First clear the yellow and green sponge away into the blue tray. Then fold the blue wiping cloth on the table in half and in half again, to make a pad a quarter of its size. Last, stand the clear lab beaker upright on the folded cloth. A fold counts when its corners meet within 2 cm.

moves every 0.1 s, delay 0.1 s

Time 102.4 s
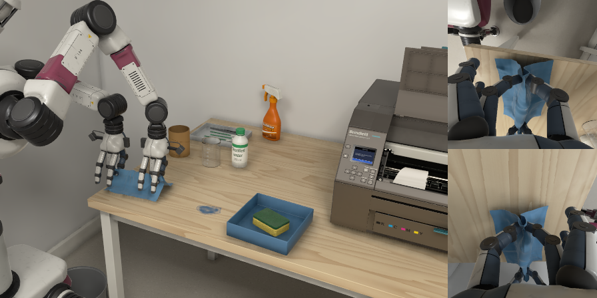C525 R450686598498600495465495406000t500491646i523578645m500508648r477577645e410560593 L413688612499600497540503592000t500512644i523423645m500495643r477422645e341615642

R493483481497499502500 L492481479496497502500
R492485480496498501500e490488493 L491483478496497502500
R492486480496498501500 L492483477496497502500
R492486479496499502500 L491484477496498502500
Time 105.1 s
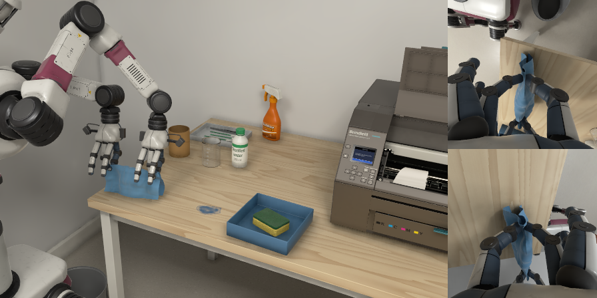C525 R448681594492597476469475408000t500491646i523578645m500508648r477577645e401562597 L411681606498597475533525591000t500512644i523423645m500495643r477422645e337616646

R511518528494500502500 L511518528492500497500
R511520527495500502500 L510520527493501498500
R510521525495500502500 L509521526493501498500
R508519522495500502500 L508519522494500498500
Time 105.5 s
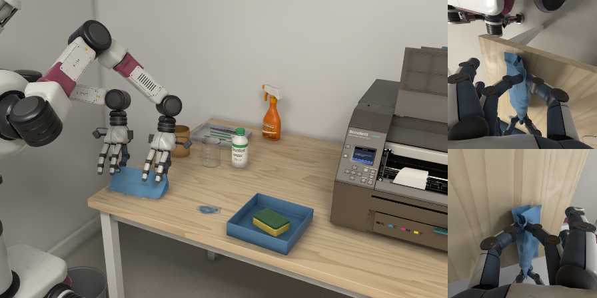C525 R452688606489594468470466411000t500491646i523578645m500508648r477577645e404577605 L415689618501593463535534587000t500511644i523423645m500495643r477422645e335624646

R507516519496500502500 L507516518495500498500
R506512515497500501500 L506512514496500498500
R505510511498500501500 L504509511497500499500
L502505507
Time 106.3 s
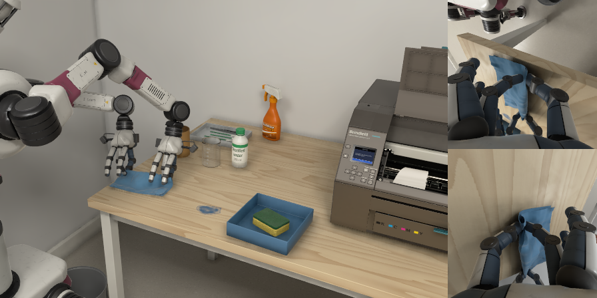C525 R455695614487591461471459413000t500491646i523578645m500508648r477577645e409591608 L418696626504590456537540584000t500511644i523423645m500495643r477422645e338630642

hold
hold
hold
R501499501t500514493i500501499m500478488r500501500 L500500502t500491496i500499500m500511495r500499499
R501499503t500504496i500508496m500489493r500509496 L501500503t500498499i500492497m500501499r500491496
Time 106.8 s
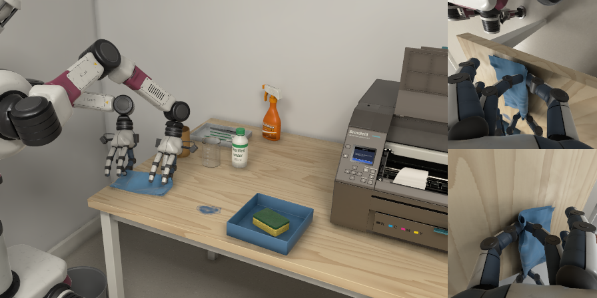C525 R455696614487591461471459413000t500491646i523578645m500508648r477578645e409592608 L418696626504590456536540584000t500511644i523423645m500495643r477422645e338630642

R501499504t500490499i500514492m500508498r500517491 L502499504t500510501i500482490m500487503r500481489
R502499504t500482500i500518489m500518499r500519488 L502498504t500516501i500482489m500480503r500482488
R502495504t500480500i500516489m500520500r500517488 L502493504t500516501i500484489m500480503r500484488
R501491503t500486500i500513490m500514501r500509493 L501488503i500490492m500488502r500490492
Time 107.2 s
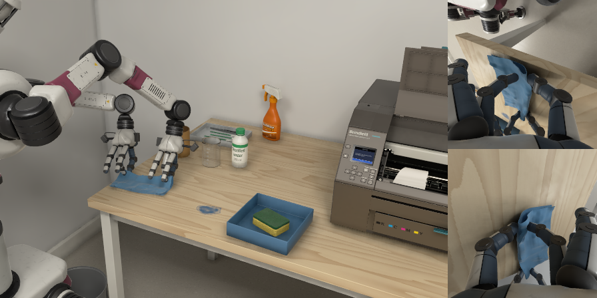C525 R456695616487591461471459413017t500482645i523592637m500517646r477594636e409592608 L418695628504590456536540584020t500520644i523406636m500482646r477406636e338630642

R499483502t500493500r500506495 L498480503t500505500i500493495
R498479502500502499500t500498500e496483497 L492474503502500500500
R497483501501507498500e496485497 L478472501507500500500
R496490499501512497500e496489498 L465473499511499501500e465480534
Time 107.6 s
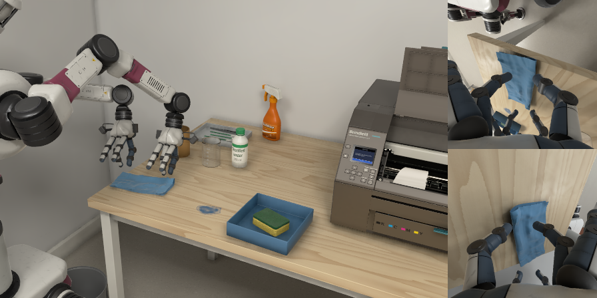C525 R455688617487592462469460414036t500472645i523602629m500526647r477602630e408588608 L416686629504591458536537585035t500528645i523397629m500474647r477398629e336626645

R494493499502515496500 L455474500513499501500e461477533
R493495498502517495500 L451476501514499501500e461474528
R493495498502518495500e495487497 L449479503515499502500e463473523
R492496497502517496500e498485495 L448484505515499502500
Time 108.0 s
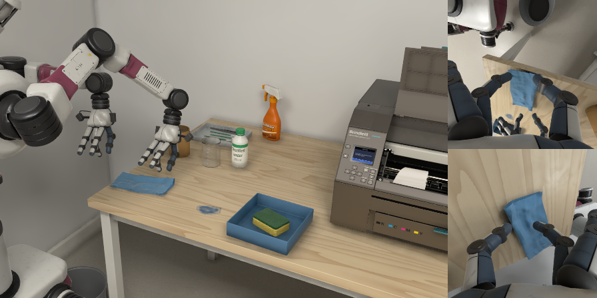C525 R453685616485594468447465423036t500472645i523602629m500526647r477602629e405583607 L397675629504597478534520592035t500528645i523397629m500474647r477398629e320616658

R492496498502517496500e497485495 L450489507513499502500
R492495498502517495500e496485495 L455491507511499502500
R491495497502517495500e496484494 L466494505509499502500
R491497497502517495500e495486495 L479496503506499502500
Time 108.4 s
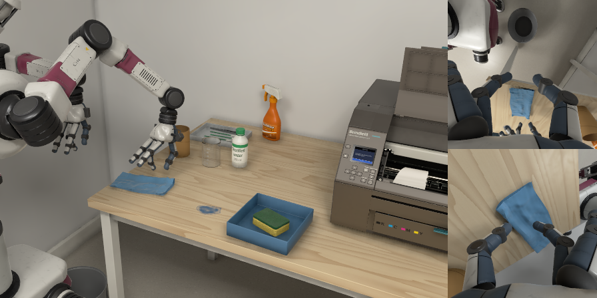C525 R449683615484596476427472438036t500472645i523602629m500526647r477602629e404577605 L377671631502600496532503595035t500528645i523397629m500474647r477398629e305606664

R492498498502517496500e497486494 L491499502
R492498498502517496500e498485493
R492497498502517495500e494486494
R491498497502517495500e493488495
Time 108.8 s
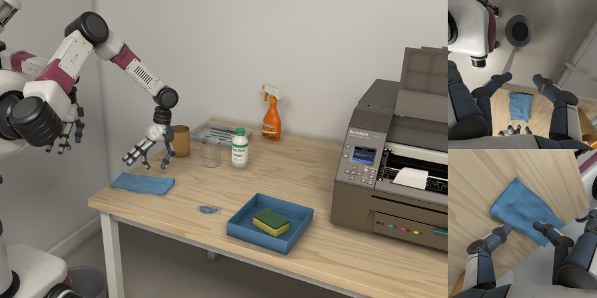C525 R446682614485597483412479458036t500472645i523602629m500526647r477602629e403570602 L373670631500600500532500595035t500528645i523397629m500474647r477398629e301604665

R490498498502517495500e496486493
R490500498502517496500e499485492
R491500498502517496500e498487492
R491500498503517495500e493490495
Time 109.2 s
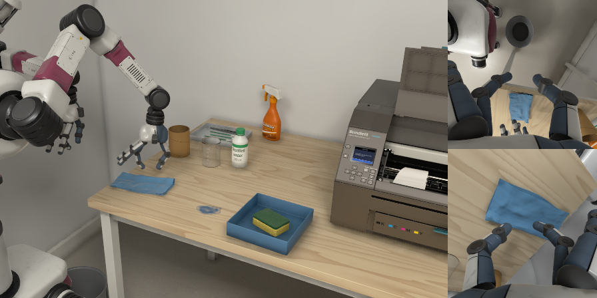C525 R442682613488599490403487481036t500472645i523602629m500526647r477602629e401565599 L373670632500600500532500595035t500528645i523397629m500474647r477398629e302604665

R490501497502517495500e493490495
R491501497502517496500e496490494
R491502498502517496500e499490493
R490502498502517496500e499490493
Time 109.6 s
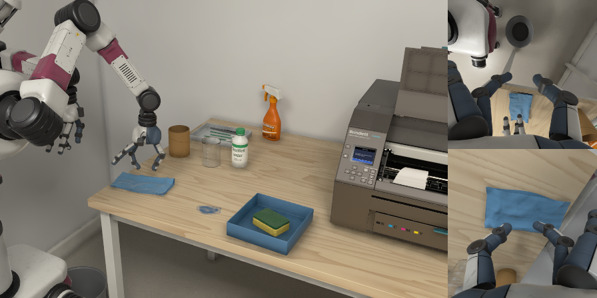C525 R438682612493600496400494506036t500472645i523602629m500526647r477602629e399560597 L373670631500600500532500595035t500528645i523397629m500474647r477398629e302604665

R491500498502516496500e495492495
R492501498502514496500e495495497
R494502499501510497500e498496497
R497500500501506498500e501495496
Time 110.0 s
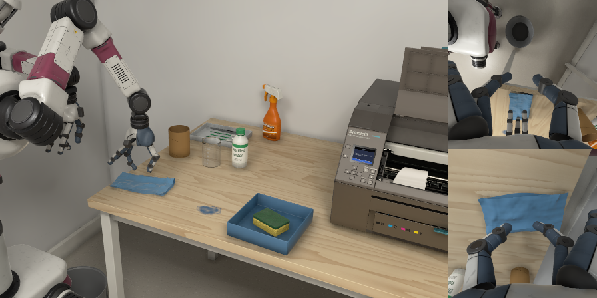C525 R434683611499600500404499528036t500472645i523602629m500526647r477602629e397557594 L373670632500600500532500595035t500528645i523397629m500474647r477398629e302604665

R498500500
R499500500500501500500
hold
hold
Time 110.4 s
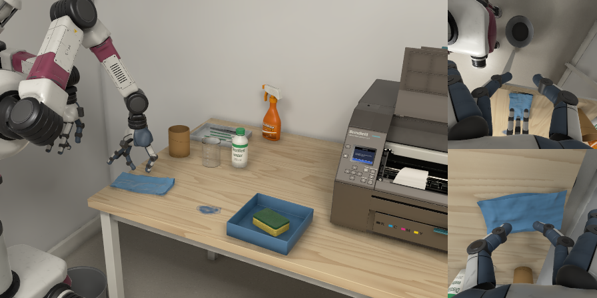C525 R434683611500600500405500532036t500472645i523602629m500526647r477602629e397556593 L373670631500600500532500595035t500528645i523397629m500474647r477398629e301604665

R500506500
R499513501500499500500
R498522502
R497526503500498500500
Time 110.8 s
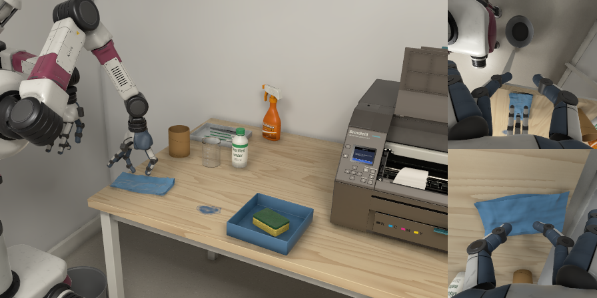C525 R433687612500600500405500531036t500472645i523602629m500526647r477602629e399558595 L373670631500600500532500595035t500528645i523397629m500474647r477398629e301604665

R497523502
R498516501
R498509501
hold
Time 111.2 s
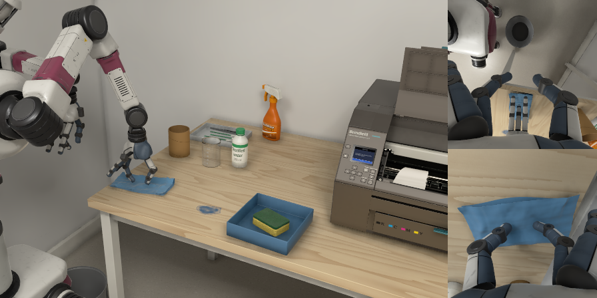C525 R432695612500600500405500530036t500472645i523602629m500526647r477602629e403564598 L373670631500600500532500595035t500528645i523397629m500474647r477398629e302604665

hold
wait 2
R500502500
R500503500
R500503500
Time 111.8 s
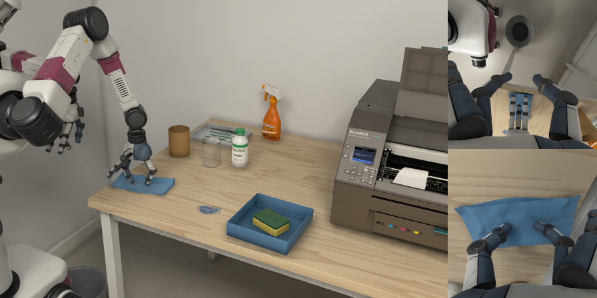C525 R432696612500600500405500530036t500472645i523602629m500526647r477602629e404565598 L373670631500600500532500595035t500528645i523397629m500474647r477398629e301604665

R500503500
R500503500
hold
hold
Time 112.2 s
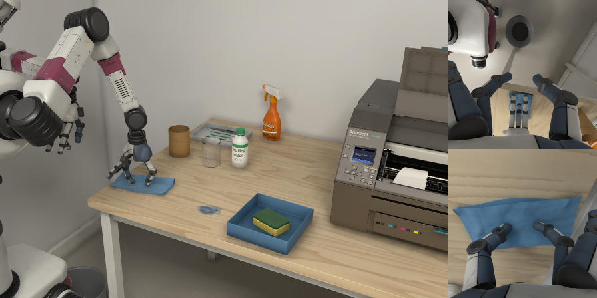C525 R432697612500600500405500530036t500472645i523602629m500526647r477602629e404565599 L373670631500600500532500595035t500528645i523397629m500474647r477398629e301604665

Rt500505500m500495500
hold
Rt500505500
Rt500505500m500495500
Rt500505500m500495500
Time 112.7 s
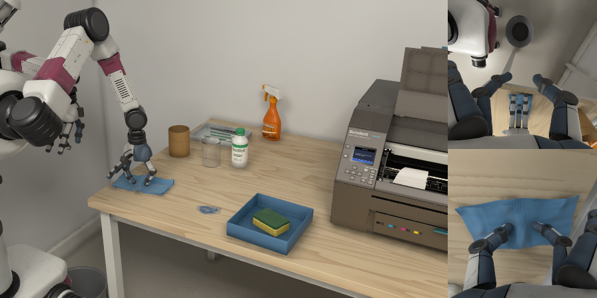C525 R432697612500600500405500530028t500476645i523602629m500522646r477602629e404566599 L373670631500600500532500595035t500528645i523397629m500474647r477398629e302604665

Rt500505500
Rt500505500m500496500
Rt500505500m500496500
Rm500496500
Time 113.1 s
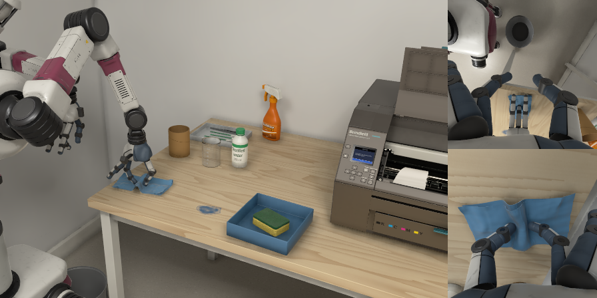C525 R432697612500600500405500530019t500480645i523602629m500517646r477602629e404566599 L373670631500600500532500595035t500528645i523397629m500474647r477398629e302604665

Rt500504500m500496500
Rt500504500m500496500
Rt500504500m500496500
Rt500504500m500496500
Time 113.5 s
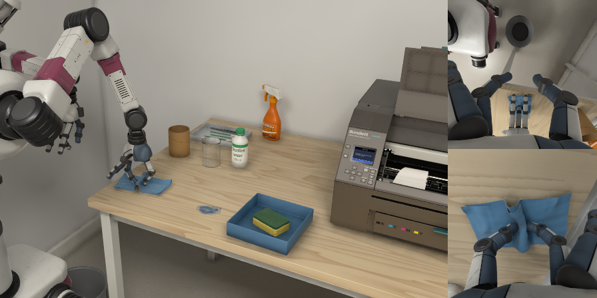C525 R432697612500600500405500530011t500485644i523602629m500513646r477602629e404566599 L373670631500600500532500595035t500528645i523397629m500474647r477398629e302604665

Rt500504500m500496500
Rm500496500
Rt500504501m500496501
Rm500496501 L500500500
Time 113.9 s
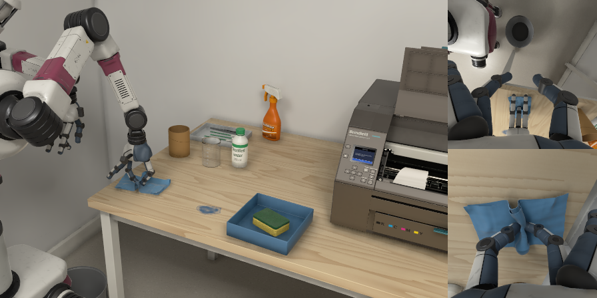C525 R432697612500600500405500530003t500488644i523602629m500509646r477602629e404566599 L373670631500600500532500595035t500528645i523397629m500474647r477398629e301604665

Rt500504500m500495500
Rt500501500m500494500
Rt500504498i500500501m500493497
Rt500509496i500497503m500486493r500497502
Rt500514494i500494505m500480489r500494505
Rt500515494i500494505m500479489r500494505
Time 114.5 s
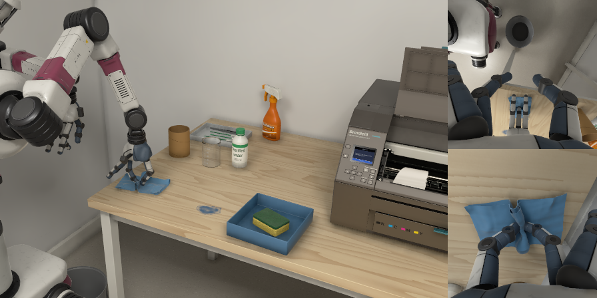C525 R432697612500600500405500530000t500489645i523602629m500507647r477602630e404565599 L373670631500600500532500595035t500528645i523397629m500474647r477398629e301604665

Ri500494505r500494505
Rt500514494i500494505r500494505
Ri500493505r500493505
Ri500493505r500493505
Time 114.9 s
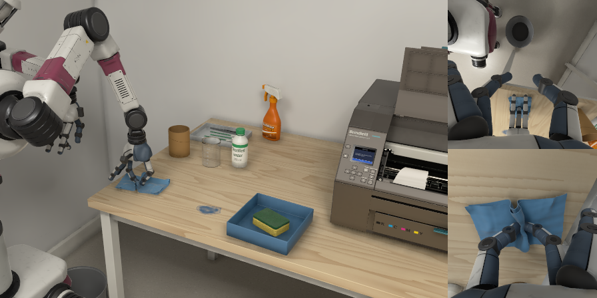C525 R432697612500600500405500530000t500490645i523595635m500507647r477595636e404565599 L373670631500600500532500595035t500528645i523397629m500474647r477398629e301604665

R499500500i500493504r500496503
R497493500500500501500i500494504r500496502
R494483502501500502500i500495503r500499501
R491473503501500503500i500495503
